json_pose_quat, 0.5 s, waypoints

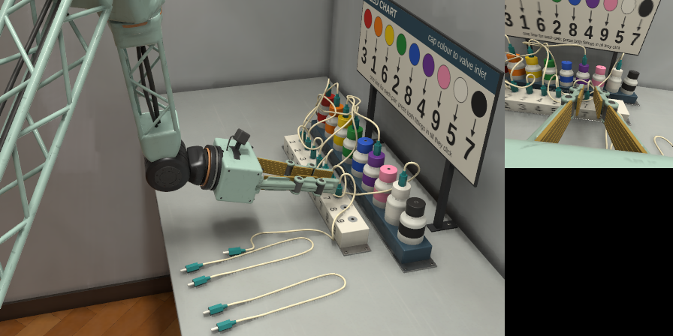R 540 -661 945, -1 -96 -28, -100 1 0, 26. Base. Camera -421 -276 1630, 82 -20 -54, -24 -97 -1
{"arm": {"position": [0.540, -0.661, 0.945], "rotation": [0.427, 0.564, -0.566, 0.423], "gripper": 0.026}, "base": [0.000, 0.000, 0.000]}

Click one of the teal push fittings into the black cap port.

{"arm": {"position": [0.508, -0.577, 0.986], "rotation": [0.244, 0.656, -0.673, 0.237]}}
